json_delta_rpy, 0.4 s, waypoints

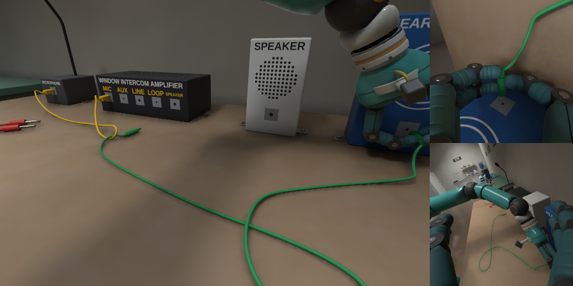R 482 -215 343, 19 98 -7, 94 -20 -29, 126, tips 0 -75 146, 12 74 147, -12 74 147. L 584 -143 39, 11 -58 -81, 6 81 -58, 3, tips 0 12 130, 12 -7 131, -12 -9 132. Base. Head 23 24. Camera 187 36 171, 84 35 -41, 39 -92 0

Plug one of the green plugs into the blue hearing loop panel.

{"right": {"position": {"x": -0.4, "y": 0.0, "z": 0.3}}, "left": {"position": {"x": 8.3, "y": 1.3, "z": 1.0}, "rotation": {"roll": 0.1, "pitch": 4.3, "yaw": -1.6}, "grip": 0.00, "thumb": {"thumb_x": 0.0, "thumb_y": -18.2, "thumb_z": -13.1}, "index": {"index_x": 0.0, "index_y": 15.0, "index_z": -9.1}, "middle": {"middle_x": 0.0, "middle_y": 16.9, "middle_z": -11.0}}, "base": {"forward": -0.1, "left": 0.0, "turn_left": 0.0}}
